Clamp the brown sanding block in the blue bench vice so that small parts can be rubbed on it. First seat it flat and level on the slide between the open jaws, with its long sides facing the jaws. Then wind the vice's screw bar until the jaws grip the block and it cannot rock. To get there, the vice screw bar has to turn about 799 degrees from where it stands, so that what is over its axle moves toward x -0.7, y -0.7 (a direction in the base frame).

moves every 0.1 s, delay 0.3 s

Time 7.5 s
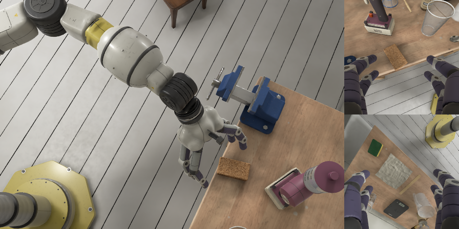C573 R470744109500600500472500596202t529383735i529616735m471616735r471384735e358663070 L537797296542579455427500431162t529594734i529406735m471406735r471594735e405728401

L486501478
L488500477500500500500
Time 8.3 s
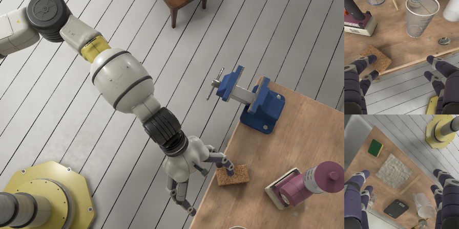C573 R470744109500600500472500596202t529383735i529616735m471616735r471384735e358663070 L527801273544579456429500430162t529594734i529406735m471406735r471594735e408726395

L498501480
L500497492
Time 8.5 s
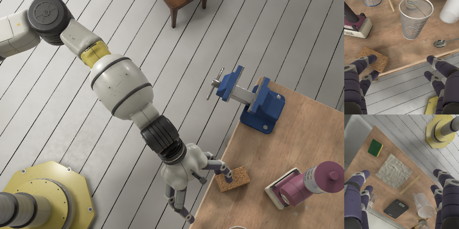C573 R470744109500600500472500596202t529383735i529616735m471616735r471384735e359663070 L526801267543579456429500430162t529594734i529406735m471406735r471594735e410724390

L499495503
L506488514
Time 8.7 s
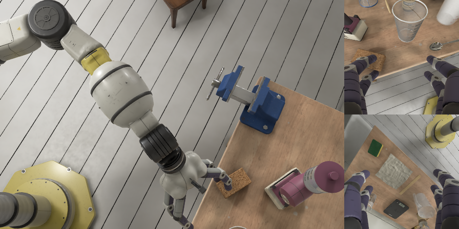C573 R470744109500600500472500596202t529383735i529616735m471616735r471384735e358663070 L525801262543579456429500430162t529594734i529406735m471406735r471594735e411724387

L517481520
L531476523
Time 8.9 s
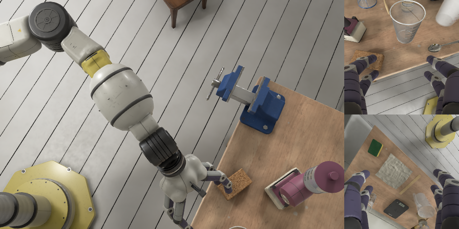C573 R470744109500600500472500596202t529383735i529616735m471616735r471384735e359663070 L525800262543579456429500430162t529594734i529406735m471406735r471594735e411723387

L542476524
L544482524
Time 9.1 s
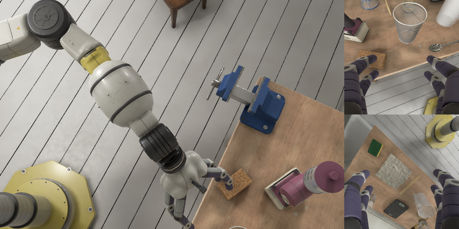C573 R470744109500600500472500596202t529383735i529616735m471616735r471384735e358663070 L528796266543579456429500430162t529594734i529406735m471406735r471594735e410723388

L541488524
L531494521
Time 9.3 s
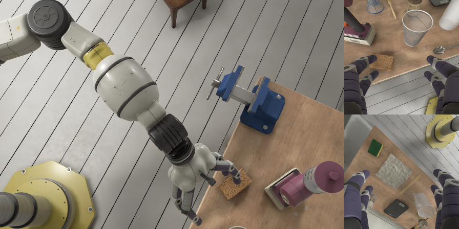C573 R470744109500600500472500596202t529383735i529616735m471616735r471384735e358663070 L536791271542579455428500431162t529594734i529406735m471406735r471594735e411723386

L520498514
L511499507
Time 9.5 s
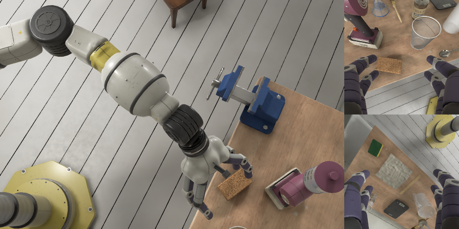C573 R470744109500600500472500596202t529383735i529616735m471616735r471384735e359663070 L545788276541579455427498431162t529594734i529406735m471406735r471594735e413725381

hold
L501500501
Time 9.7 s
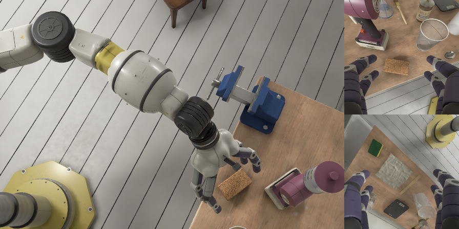C573 R470744109500600500472500596202t529383735i529616735m471616735r471384735e359663070 L549788279541579455427498431162t529594734i529406735m471406735r471594735e414726378

hold
hold
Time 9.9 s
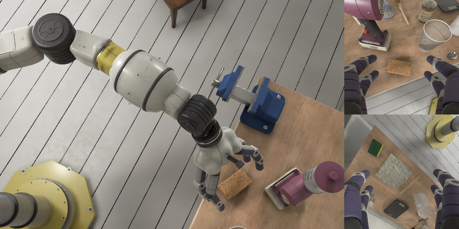C573 R470744109500600500472500596202t529383735i529616735m471616735r471384735e359663070 L550788280542579455428499431162t529594734i529406735m471406735r471594735e414726378

L501502499500501500500
L503504498500502500500
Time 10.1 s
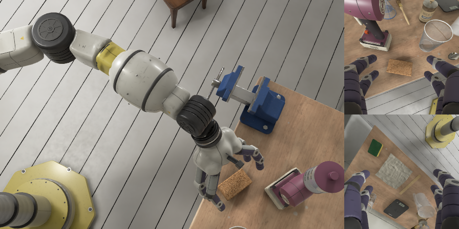C573 R470744109500600500472500596202t529383735i529616735m471616735r471384735e358663070 L550788280543579456428500430162t529594734i529406735m471406735r471594735e413726379

L508508495500504500500
L512512493500507500500
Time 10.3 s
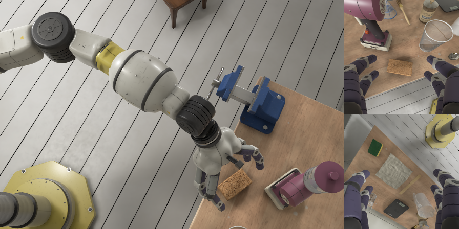C573 R470744109500600500472500596202t529383735i529616735m471616735r471384735e358663070 L550788280543579456428500431162t529594734i529406735m471406735r471594735e414726378

L514517490500509500500
L514520488500508500500
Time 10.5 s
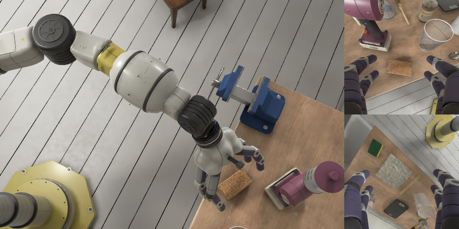C573 R470744109500600500472500596202t529383735i529616735m471616735r471384735e358663070 L552789279541579454426500433162t529594734i529406735m471406735r471594735e414727376

L512519488501505499500
L509517489
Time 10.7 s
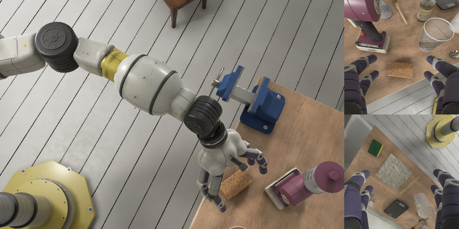C573 R470744109500600500472500596202t529383735i529616735m471616735r471384735e359663070 L554792277537579451421499438162t529594734i529406735m471406735r471594735e416731368

L507512492501499498500
L505508495
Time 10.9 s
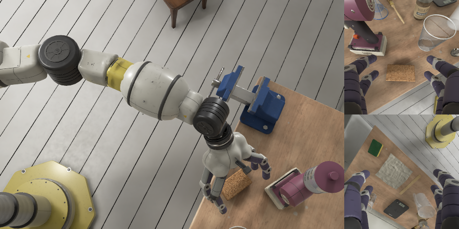C573 R470744109500600500472500596202t529383735i529616735m471616735r471384735e359663070 L556797275534579449418498443162t529594734i529406735m471406735r471594735e417734360

L503504498
hold
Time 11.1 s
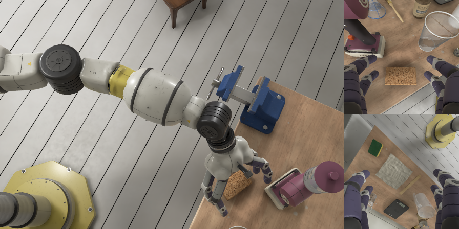C573 R470744109500600500472500596202t529383735i529616735m471616735r471384735e359663070 L558799273535579449418499443162t529594734i529406735m471406735r471594735e418735356

L500500500
L500500500500500500500
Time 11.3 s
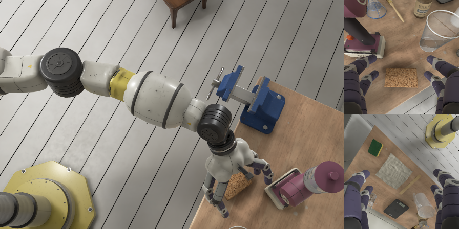C573 R470744109500600500472500596202t529383735i529616735m471616735r471384735e359663070 L558800272535579450418500442162t529594734i529406735m471406735r471594735e418736355

hold
hold
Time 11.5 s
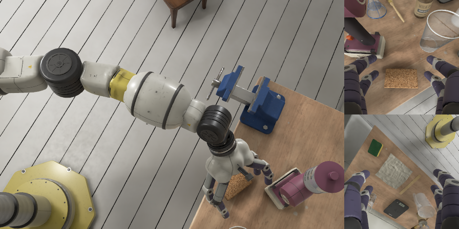C573 R470744109500600500472500596202t529383735i529616735m471616735r471384735e358663070 L558800272536579450418500442162t529594734i529406735m471406735r471594735e418736355

Lm500503500r500497500
Lm500516502r500484502
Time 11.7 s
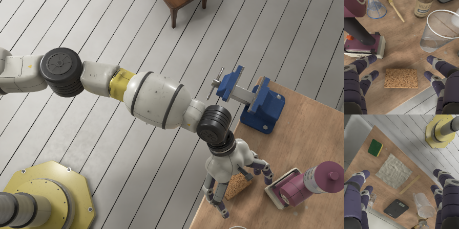C573 R470744109500600500472500596202t529383735i529616735m471616735r471384735e358663070 L558800272536579450418500442162t529594734i529406735m471406735r471594735e418736355

Lm500516502r500484502
Lm500516501r500484501
Lm500516500r500484500
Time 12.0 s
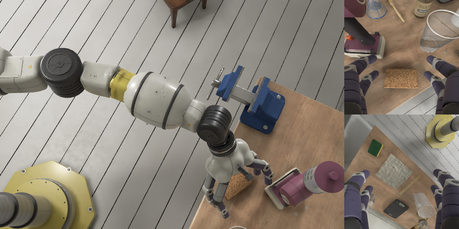C573 R470744109500600500472500596202t529383735i529616735m471616735r471384735e358663070 L558801272536579450418500442162t529594734i529406735m471408735r471592735e418736355

Lm500516500r500484500
Lm500516499r500484499
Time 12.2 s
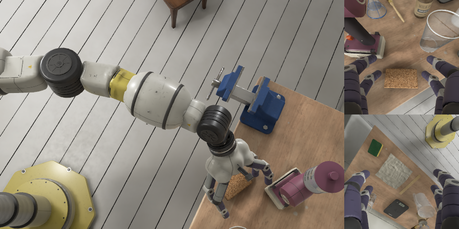C573 R470744109500600500472500596202t529383735i529616735m471616735r471384735e358663070 L558801272536579450418500442162t529594734i529406735m471421736r471579736e418736355

Lm500516499r500484499
Lm500516499r500484499
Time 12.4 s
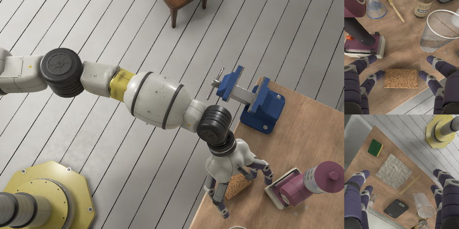C573 R470744109500600500472500596202t529383735i529616735m471616735r471384735e358663070 L558801272536579450418500442162t529594734i529406735m471431736r471569736e418736355

hold
hold
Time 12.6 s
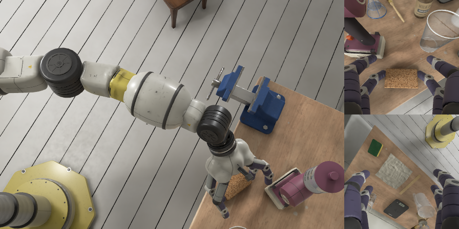C573 R470744109500600500472500596202t529383735i529616735m471616735r471384735e358663070 L558801272536579450418500442162t529594734i529406735m471435736r471565736e418736355

hold
L500495500
L500488501
L500476504500499500500
L501467508500497500500
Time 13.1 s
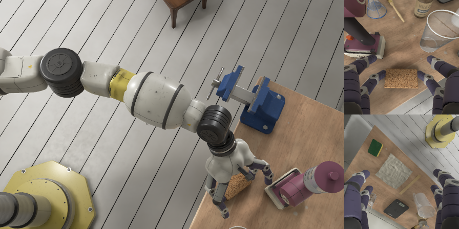C573 R470744109500600500472500596202t529383735i529616735m471616735r471384735e358663070 L558801272536579450418500442163t529594734i529406735m471435736r471565736e418736355

L502457516500495500500
L502454522500493501500
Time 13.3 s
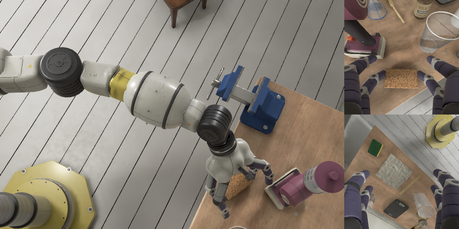C573 R470744109500600500472500596202t529383735i529616735m471616735r471384735e358663070 L558797272536579450419500442163t529594734i529406735m471435736r471565736e418734356

L504453530500492501500
L504456534500492500500
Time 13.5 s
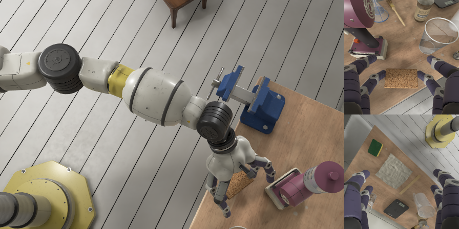C573 R470744109500600500472500596202t529383735i529616735m471616735r471384735e358663070 L559790274538579451420500440162t529594734i529406735m471435736r471565736e417729359

L505462540500492500500
L506469543500492500500
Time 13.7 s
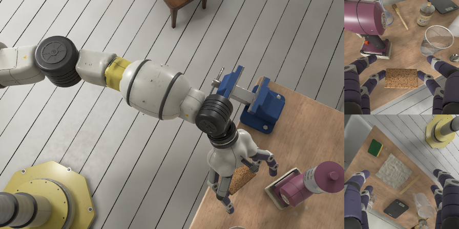C573 R470744109500600500472500596202t529383735i529616735m471616735r471384735e358663070 L560780279540579453424500435162t529594734i529406735m471435736r471565736e416723363

L507477548500492501500
L507484551500492500500
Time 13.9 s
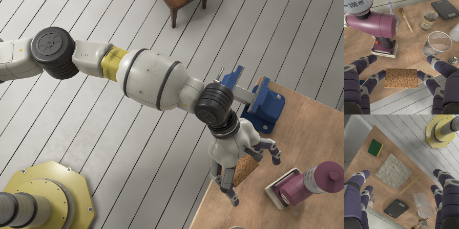C573 R470744109500600500472500596202t529383735i529616735m471616735r471384735e358663070 L561771287543579456428501431162t529594734i529406735m471435736r471565736e415718368

L507492555500492500500e493491525
L508499555500492500500
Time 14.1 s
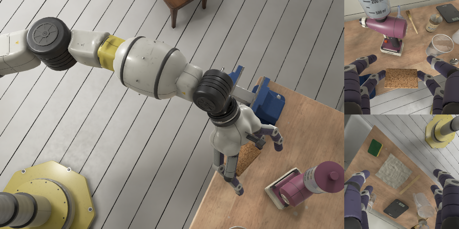C573 R470744109500600500472500596202t529383735i529616735m471616735r471384735e358663070 L562765296545579459432500426162t529594734i529406735m471435736r471565736e414715372

L508502554500492500500
L508505554500492500500
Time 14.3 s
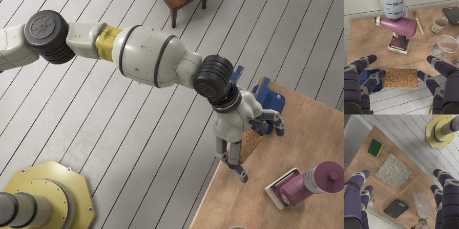C573 R470744109500600500472500596202t529383735i529616735m471616735r471384735e358663069 L564763307548579461437500422162t529594734i529406735m471435736r471565736e413714377

L507505554500492500500
L507504553501491500500
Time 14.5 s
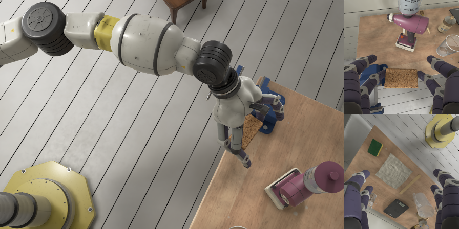C573 R470744109500600500472500596202t529383735i529616735m471616735r471384735e358663070 L566762319550579464441500419162t529594734i529406735m471435736r471565736e411713382

L507503549501492500500
L507503543501493500500
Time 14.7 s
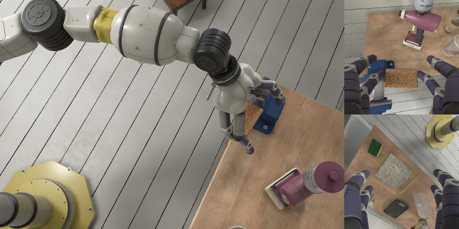C573 R470744109500600500472500596202t529383735i529616735m471616735r471384735e358663070 L567764330551579467446500416162t529594734i529406735m471435736r471565736e410714386

L505503535
L504503528501497500500
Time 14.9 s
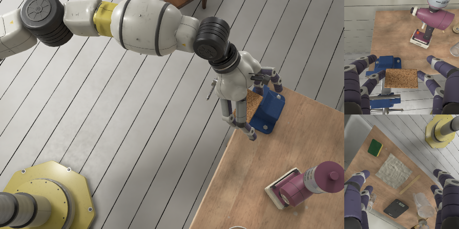C573 R470744109500600500472500596202t529383735i529616735m471616735r471384735e358663070 L569764341553579470451500413162t529594734i529406735m471435736r471565736e409714389

L503501518
L502501511
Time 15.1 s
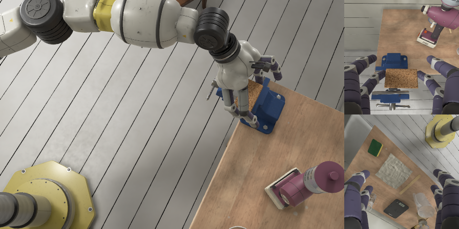C573 R470744109500600500472500596202t529383735i529616735m471616735r471384735e358663070 L570765349554579472455499411162t529594734i529406735m471435736r471565736e409715389

L501501505
hold
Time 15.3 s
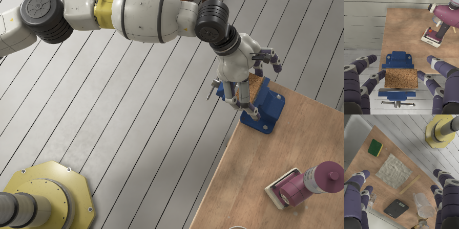C573 R470744109500600500472500596202t529383735i529616735m471616735r471384735e358663070 L571766355555579472456499410162t529594734i529406735m471435736r471565736e409715389

hold
hold
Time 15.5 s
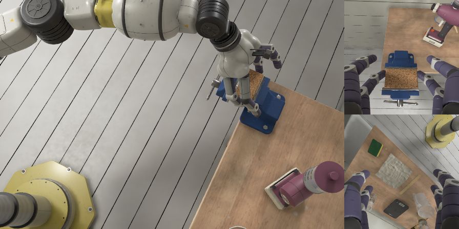C573 R470744109500600500472500596202t529383735i529616735m471616735r471384735e358663070 L571766356555579473456500410162t529594734i529406735m471435736r471565736e409716389

L501503499
L501508498
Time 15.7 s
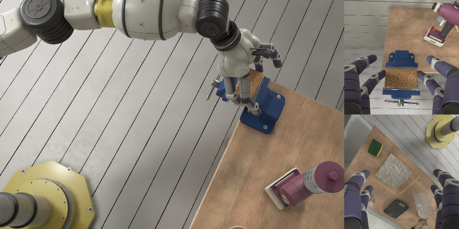C573 R470744109500600500472500596202t529383735i529616735m471616735r471384735e358663070 L571766357555579473456500410162t529594734i529406735m471435736r471565736e409716390

L501518498
L500525499
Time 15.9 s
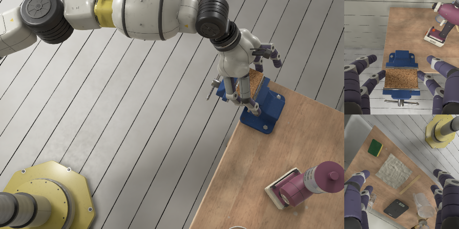C573 R470744109500600500472500596202t529383735i529616735m471616735r471384735e358663070 L571766357555579473456500410162t529594734i529406735m471435736r471565736e409716389

L500529500
L500528500500500500500
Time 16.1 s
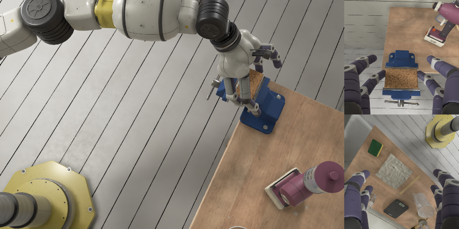C573 R470744109500600500472500596202t529383735i529616735m471616735r471384735e358663070 L572768356555579473456500410162t529594734i529406735m471435736r471565736e409717389

L500525500
L500520500
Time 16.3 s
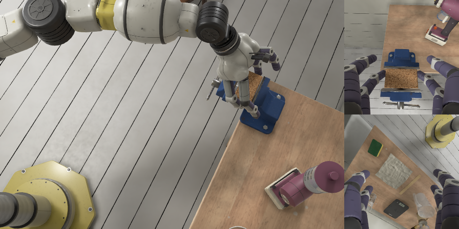C573 R470744109500600500472500596202t529383735i529616735m471616735r471384735e358663070 L572774356555580474456500410162t529594734i529406735m471435736r471565736e409720391

L500513500
L499509499
